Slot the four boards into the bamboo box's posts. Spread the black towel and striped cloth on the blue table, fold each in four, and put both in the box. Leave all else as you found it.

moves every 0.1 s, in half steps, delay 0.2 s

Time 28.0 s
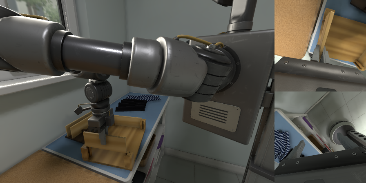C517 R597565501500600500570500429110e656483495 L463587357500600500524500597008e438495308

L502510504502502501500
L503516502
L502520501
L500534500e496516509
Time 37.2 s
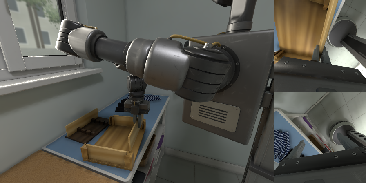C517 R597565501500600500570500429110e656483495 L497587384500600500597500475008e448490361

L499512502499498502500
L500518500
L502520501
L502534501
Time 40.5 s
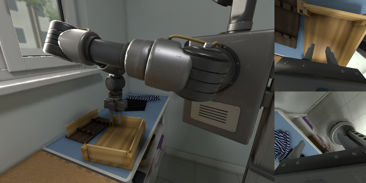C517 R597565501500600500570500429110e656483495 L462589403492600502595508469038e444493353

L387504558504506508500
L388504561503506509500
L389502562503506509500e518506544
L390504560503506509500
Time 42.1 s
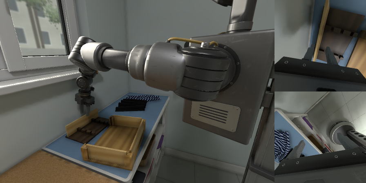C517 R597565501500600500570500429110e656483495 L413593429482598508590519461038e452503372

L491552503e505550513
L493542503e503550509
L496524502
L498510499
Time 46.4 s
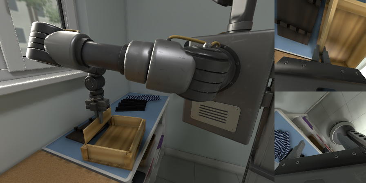C517 R597565501500600500570500429110e656483495 L447590397500600500597500475008e440496341

L500546500
L500558500
L500558500
L500548500
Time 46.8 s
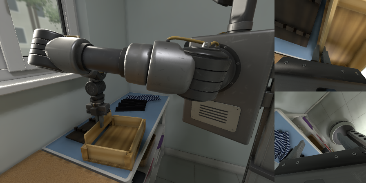C517 R597565501500600500570500429110e656483495 L447599397500600500597501475008e439502343

L501534498
hold
hold
L500504500
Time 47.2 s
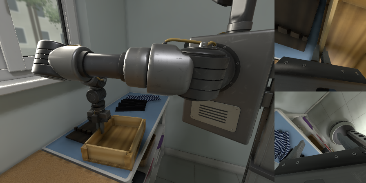C517 R597565501500600500570500429110e656483495 L447604397499600500597501475008e439506344

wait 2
R500500500500500500460 L500504500500500500522
R500500500500500500460
R499500502500500500460
R498500499500500500460
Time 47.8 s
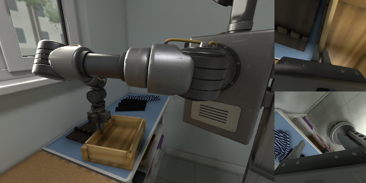C517 R597565501500600500570500429096e656483495 L447605397499600500597501475029e439506344

R500498500500500500460
R501498498500500500460
R500500500500500500470
hold
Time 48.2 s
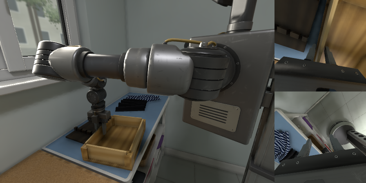C517 R597565501500600500570500429046e656483495 L447605397499600500597501475030e439506344

hold
hold
R490500493500496500500 L501488498
R471504482503490499500 L501466498
R444508469504480498500 L501438506503498499500
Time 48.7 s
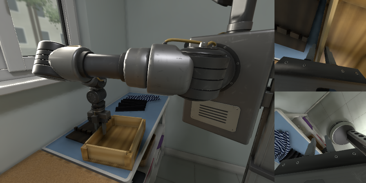C517 R597565501500600500570500429030e655483495 L447604397499600500597501475030e439506344

R419512456506472499500 L503414517506494499500e504442488
R402514445506466499500 L510410541514482497500
R397516441506464499500e371468508 L523426576524470497500
R397516441506464499500 L532444602534460497500
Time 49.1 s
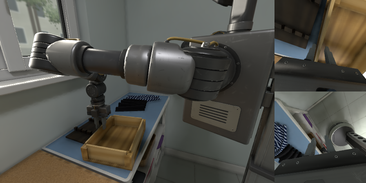C517 R583567493501600503581501442030e639478498 L447590400499600505598501480030e440497342

R393514443506464499500 L532452612537456499500
R393516441506464499500 L530458601536458498500
R394516442506464499500 L523468579528468498500
R395516440506464499500e367494467 L515480549518478498500
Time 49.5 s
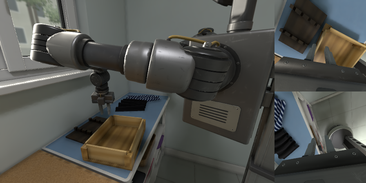C517 R565570483501600507592502460030e612474497 L453581418497597524600502504030e441496345

R394514442508464498500e369496458 L506490523
R394514442508462498500e376498451
R395516440506462499500e384506447
R396516443506464499500
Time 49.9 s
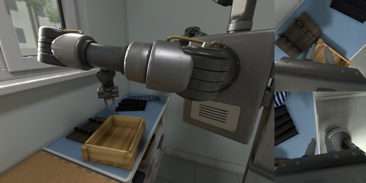C517 R542573471500599513599501486030e587474490 L455577426494594533598500518030e441497347

R398516444506464499500 L502498501
R407514448506468499500
R426510459504474501500
R455506474504484501500
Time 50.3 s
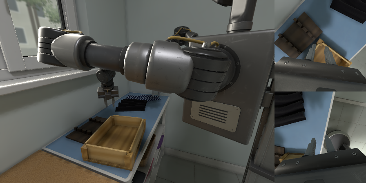C517 R523576460498599516599500510030e567476478 L455577426494594533599500517030e441497347

R479502488
hold
hold
hold
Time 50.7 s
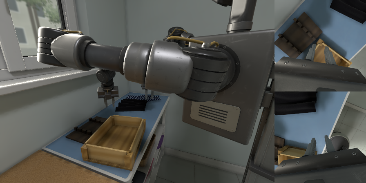C517 R517577456497598517598500517030e561477474 L455577426494594533599500517030e441497347

hold
hold
B500500497
B500500487
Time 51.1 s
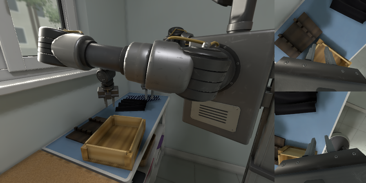C517 R517577456497598517598500517030e562477474 L455577426494594533599500517030e441497347

B500500473
R503500502 L503500502 B500500459
L504500505 B500500447
R505500503 B500500436
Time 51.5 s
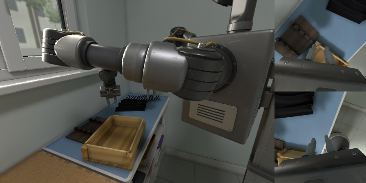C517 R524577461498598518599500511030e570477476 L460577435497594534599500511030e441497357

B500500429
B500500424
L503498499 B500500422
B500500422
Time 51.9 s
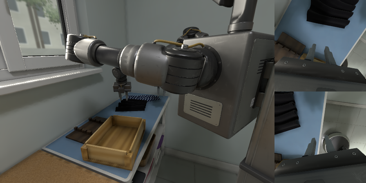C517 R547577472502598518600500491030e595477477 L479577459503594534600500491030e445497386

B500500427
L500500500 B500500433
B500500441
B500500452
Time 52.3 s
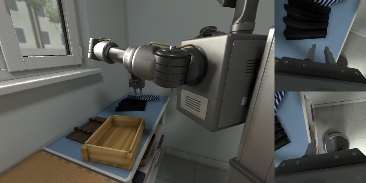C517 R573577478505598517595500470030e621477473 L505577480510594532595500470030e456496416

L497500498 B500500465
B500500480
R496500499 B503500492
L495500497 B513500500
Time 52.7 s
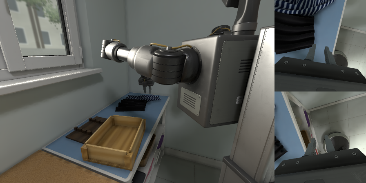C517 R587577479507598516592500460030e634477469 L519577489514594531592500460030e463497430

L496500499 B528500502
B542500501
B552500500
B554500501
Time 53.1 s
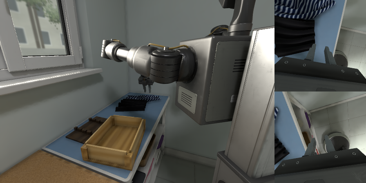C517 R584577488507598517592500460030e632477479 L516576497514594532592500460030e461497440

B550500501
B540500501
B524500500
B508500503
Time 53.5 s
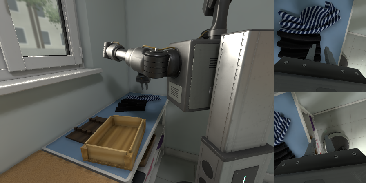C517 R580578510507598516592500460030e628477499 L512578519514594531592500460030e457497460

B501500515
B499500532
R495498497 B499500549
L492504502 B500500561
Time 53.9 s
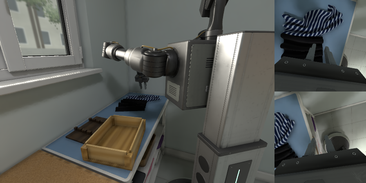C517 R575577510506598517593500464030e622477503 L507577517512594532593500464030e453496457

B500500568
R498498499 B500500568
B500500562
B500500550
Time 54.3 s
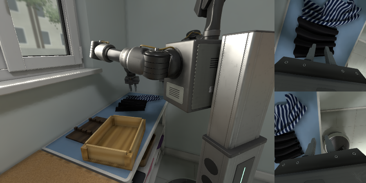C517 R551577507503598517598500482030e599477508 L482577501507594533598500482030e442497431

B500500535
R502502504 B500500516
R505500503 L505500503
R506500502
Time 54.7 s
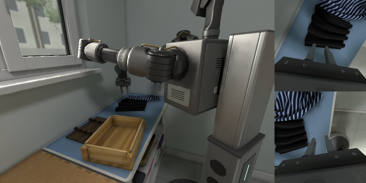C517 R538577503502598518600500492030e586477509 L471577489503594534600500492030e438497416

hold
hold
R498500499
hold
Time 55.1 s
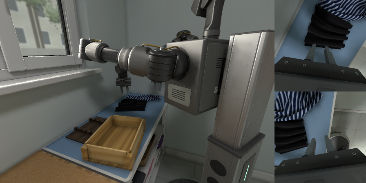C517 R539577503501598518600500492030e587477509 L472577490503594534600500492030e438497416

hold
hold
hold
hold
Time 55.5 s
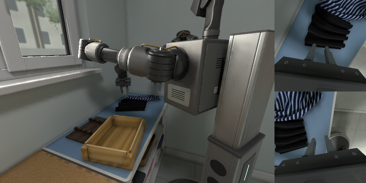C517 R539577503501598518600500492030e587477509 L472577490503594534600500492030e438497416

R485512490498498499500 L487516491503498499500
R467524477497496501500 L473536483504496501500
R443542463496494499500 L454564471506492499500
R425552453494494501500 L440580464507490500500
R419560449493492500500 L433588459508490498500
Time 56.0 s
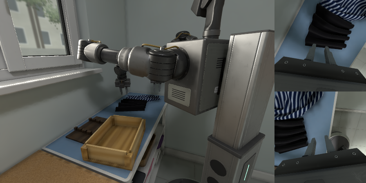C517 R535580501501599516600500494030e581481508 L469581488502593535600500494030e435501412

R417560445494492501500 L435586460510490500500
R420560447494492501500e426552452 L448570466507490500500
R424556448494492501500 L464550475506492502500
R436546459494494501500 L480526486
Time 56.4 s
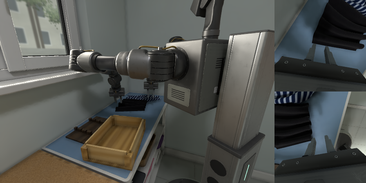C517 R520591491501599512600499499030e566492500 L456598480500591540600500500030e429513401

R454534468496494502500
R475520483
hold
hold
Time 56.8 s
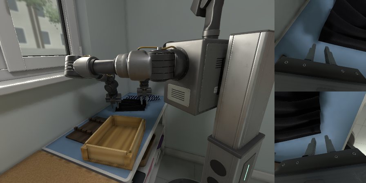C517 R508600483500600509600499503030e558499493 L453603478499591542600500503030e428516398

hold
hold
R500516510 L499510519
R502532518500502500500 L498522538500502500500
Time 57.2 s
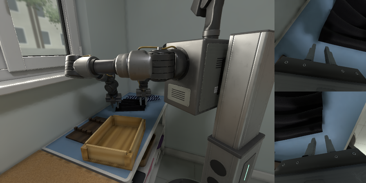C517 R508600483500600509600500503030e558499493 L453603478499591542600500503030e428516398

R502552528e504552512 L497536554
R501558530500504500500e505560513 L497542554500504500500e521524546
R501556523 L497542539e518524537
R501540513 L501536520e513520523
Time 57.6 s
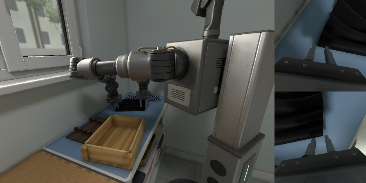C517 R508610488500600509600500501030e559507495 L452609488499591542600500501030e431519405

R501522503 L499522504
hold
L500502500
R502504501
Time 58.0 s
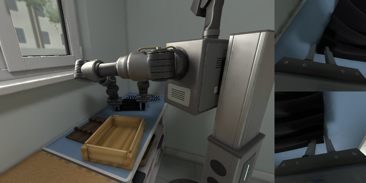C517 R508614489500600509600500501030e559512495 L452613489499591542600500501030e433522408

hold
R500504500498500499470 L500502500500500500471
R497504501 L504502501
R493502500e494514498 L507502500
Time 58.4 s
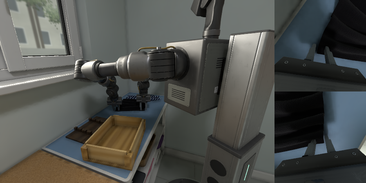C517 R508614489500600509600500501030e559512495 L452613489499591542600500501028e433522408

R493504500e497520498 L507502500
L503502499
hold
R502490497 L499490497
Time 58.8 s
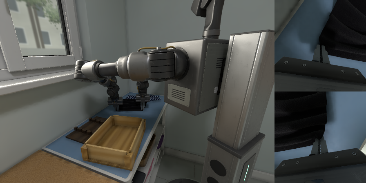C517 R507614489500600508600500501004e559514495 L454613489500591542600500501004e433522408

R502470487498500499500 L498468489
R498438482497496501500 L496438478502496501500
R492408480501490503500 L494406467503490502500
R482394490509484504500 L489394463506482502500
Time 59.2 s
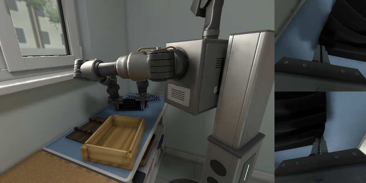C517 R506609487499600507600500502004e559510495 L454608487500590543600500501004e432519406

R475402505518476505500 L485398465508476503500
R466416521526472508500 L480414469509470504500e489446466
R464424528528470509500 L479420474511468505500
R464428531528470512500 L481426475511468505500
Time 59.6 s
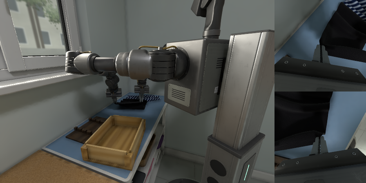C517 R502590487494598517599503516004e559496493 L451589480492588547599501516004e428509398

R464428531528470512500 L483426476511470505500
R464428528531470512500 L483428476511470505500
R461428529529470510500e501446477 L481430475511470505500
R461426529529470510500e506446480 L481430475511468505500
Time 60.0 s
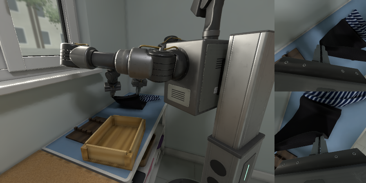C517 R494574494480592535592505538004e559486489 L447574475478583551593502538004e427501393

R457424531528470512500e512450486 L480426476511468505500
R455422530527470514500e515454489 L480424479511468505500e518426505
R448418533526470515500 L478420480510468507500e527406504
R444414532526468515500 L475416483510466507500e539390510
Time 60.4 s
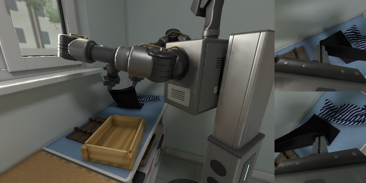C517 R487562499468584544584504554004e560476486 L444562471466579551584501554004e429491392

R438412533523468516500 L473414483509466508500e546390510
R431408533521466519500 L471410490509466508500e555388511
R425406535518466520500 L468408493508466510500e565390511
R420404535515466520500 L466404496508466513500e567400512
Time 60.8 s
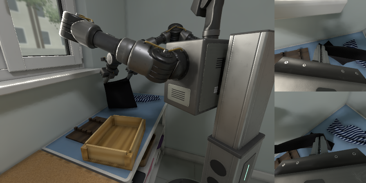C517 R473543506448571548568502573004e564469485 L438543468450573547569500573004e437470393

R418404534514468519500 L466404496508466513500e570410512
R418402534515468520500 L466404496508466513500e568420510
R418404534515466520500 L465404498508466510500e574424509
R429416529512470518500 L471416497508470510500e565438508
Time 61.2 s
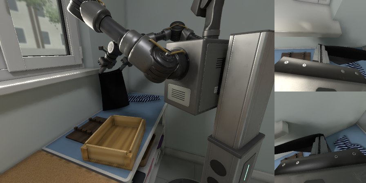C517 R458525512430559541551501586004e566467486 L431525467435566538551501586004e450452395

R445432523509476516500 L477432499506476509500e550456508
R464454517506484512500 L485456497503484507500
R483480508
L497494498
